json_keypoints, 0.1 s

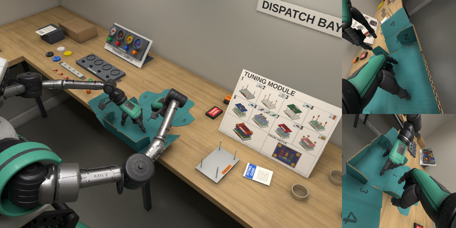R 613 -129 982, 16 1 -99, 8 100 3, 31, tips 15 15 124, 15 78 126, 6 44 75, -10 40 66, -22 39 59. L 549 -8 893, 0 0 -100, -32 95 0, 70, tips 15 12 123, 16 -103 124, 6 -43 74, -10 -41 66, -22 -39 60. Base. Camera -51 -802 1886, 54 50 -68, 68 -74 0
{"right": {"points": [593.8, -130.8, 1100.1, 611.0, -154.4, 980.9, 614.9, -103.9, 982.3], "thumb": [15.4, 14.9, 124.0], "index": [15.1, 77.8, 125.5], "middle": [6.3, 43.5, 74.6], "ring": [-9.9, 40.0, 66.4], "little": [-21.6, 39.1, 59.2]}, "left": {"points": [548.2, -7.8, 1013.3, 534.1, 34.7, 893.1, 563.0, -50.9, 893.5], "thumb": [15.2, 12.1, 123.0], "index": [15.6, -103.3, 124.4], "middle": [6.0, -43.3, 74.1], "ring": [-9.8, -40.5, 66.2], "little": [-21.6, -39.5, 59.7]}, "base": [0.0, 0.0, 0.000]}

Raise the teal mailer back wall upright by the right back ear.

{"right": {"points": [629.5, -131.2, 1091.5, 648.4, -153.7, 972.9, 651.8, -107.9, 973.6], "thumb": [14.4, 14.9, 124.0], "index": [15.1, 76.8, 125.5], "middle": [6.1, 43.6, 74.8], "ring": [-9.6, 40.1, 65.1], "little": [-21.3, 39.2, 59.9]}, "left": {"points": [548.4, -7.5, 1002.1, 535.2, 30.6, 883.0, 559.3, -40.8, 881.3], "thumb": [16.2, 5.5, 124.9], "index": [16.4, -91.3, 127.2], "middle": [6.0, -43.3, 74.2], "little": [-21.0, -39.2, 58.9]}}
